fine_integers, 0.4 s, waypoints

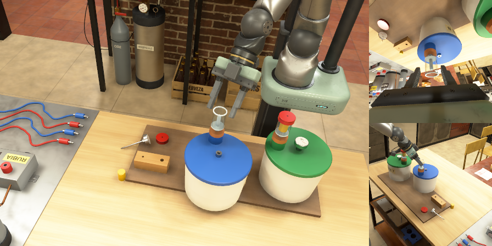R 531 -256 251, 56 -22 -79, 38 93 0, 52. Base. Camera 1199 -260 803, -73 -10 -68, -18 98 6
53065,-25575,25126,4802,24494,-1557,5226,0,0,0

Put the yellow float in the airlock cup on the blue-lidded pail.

49733,-30271,24011,-1205,25673,-4583,5226,5,-16,0
